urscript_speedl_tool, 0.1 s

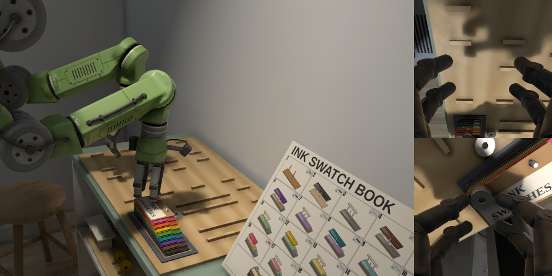R -111 554 1000, -8 100 0, -7 0 -100, 28, tips 19 -22 147, 18 22 147, -18 22 147, -18 -22 147. L -179 525 1181, 0 100 0, 88 0 48, 69, tips 18 42 147, 18 -42 147, -18 -42 147, -18 42 147. Base. Camera 1368, 2 38 93, 100 -5 0

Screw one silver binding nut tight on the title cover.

speedl(in_tool([-0.008, 0.019, 0.005, -0.06, 0.01, -0.84]), a=5) # right
rq_move(199) # right
set_thumb([0.000, 0.000, 0.000]) # right
set_index([0.000, 0.000, 0.000]) # right
set_middle([0.000, 0.000, 0.000]) # right
set_ring([0.000, 0.000, 0.000]) # right
speedl(in_tool([0.000, 0.000, 0.000, 0.00, 0.00, 0.00]), a=5) # left
rq_move(115) # left
set_thumb([0.000, 0.000, 0.000]) # left
set_index([0.000, 0.000, 0.000]) # left
set_middle([0.000, 0.000, 0.000]) # left
set_ring([0.000, 0.000, 0.000]) # left
set_base([0.000, 0.000, 0.00])
